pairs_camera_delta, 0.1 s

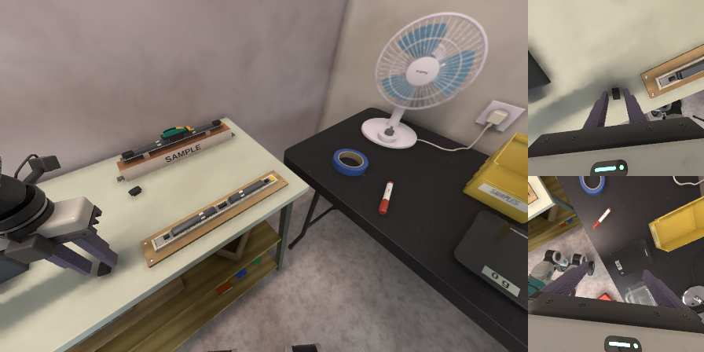R 471 -61 250, 0 69 72, 100 -4 4, 128. L -332 174 398, 0 69 72, 95 -23 23, 36. Base. Camera 438, 0 -69 -72

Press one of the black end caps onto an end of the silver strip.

R: position x=+0 y=+0 z=+0 | L: position x=+0 y=+8 z=+8 rotation rx=+0.1 ry=+0.4 rz=+0.4 | base forward=+0 left=+0 turn_left=+0.0
